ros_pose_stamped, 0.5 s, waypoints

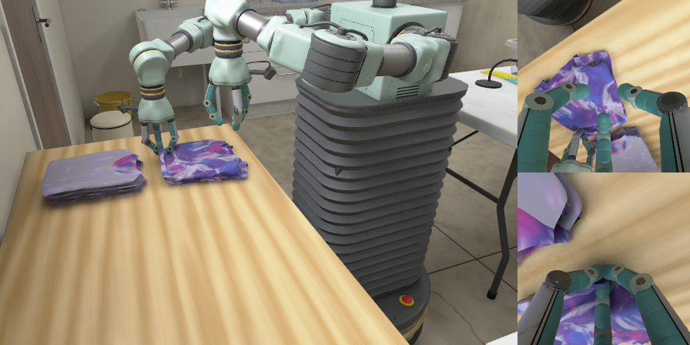R 637 -73 28, 0 0 -100, -87 -50 0, 1, tips 0 -7 146, 4 3 147, -12 5 146. L 485 98 154, 0 0 -100, 0 100 0, 39, tips 0 27 147, 23 -14 146, -24 -14 147. Base. Camera 746 950 509, -31 -82 -49, -93 36 0
right_pose: {position: {x: 0.6366, y: -0.0726, z: 0.0279}, orientation: {x: -0.866, y: 0.500, z: -0.001, w: 0.000}}
right_gripper: {position: 0.0007}
right_thumb: {thumb_x: 0.0000, thumb_y: -0.0068, thumb_z: 0.1456}
right_index: {index_x: 0.0038, index_y: 0.0030, index_z: 0.1473}
right_middle: {middle_x: -0.0124, middle_y: 0.0052, middle_z: 0.1462}
left_pose: {position: {x: 0.4847, y: 0.0978, z: 0.1543}, orientation: {x: -0.001, y: -1.000, z: 0.000, w: 0.002}}
left_gripper: {position: 0.0389}
left_thumb: {thumb_x: 0.0000, thumb_y: 0.0274, thumb_z: 0.1466}
left_index: {index_x: 0.0234, index_y: -0.0138, index_z: 0.1464}
left_middle: {middle_x: -0.0240, middle_y: -0.0139, middle_z: 0.1468}
base: {forward: 0.0000, left: 0.0000, turn_left: 0.000}

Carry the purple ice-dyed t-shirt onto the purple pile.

right_pose: {position: {x: 0.6382, y: -0.0731, z: 0.0295}, orientation: {x: -0.866, y: 0.500, z: -0.001, w: 0.001}}
right_gripper: {position: 0.0000}
right_thumb: {thumb_x: 0.0000, thumb_y: -0.0098, thumb_z: 0.1436}
right_index: {index_x: 0.0038, index_y: 0.0020, index_z: 0.1423}
right_middle: {middle_x: -0.0074, middle_y: 0.0042, middle_z: 0.1422}
left_pose: {position: {x: 0.4856, y: 0.0973, z: 0.1550}, orientation: {x: -0.001, y: -1.000, z: 0.000, w: 0.002}}
left_gripper: {position: 0.0387}
left_thumb: {thumb_x: 0.0000, thumb_y: 0.0277, thumb_z: 0.1461}
left_index: {index_x: 0.0231, index_y: -0.0137, index_z: 0.1464}
left_middle: {middle_x: -0.0241, middle_y: -0.0141, middle_z: 0.1468}
base: {forward: 0.0000, left: -0.0001, turn_left: 0.000}
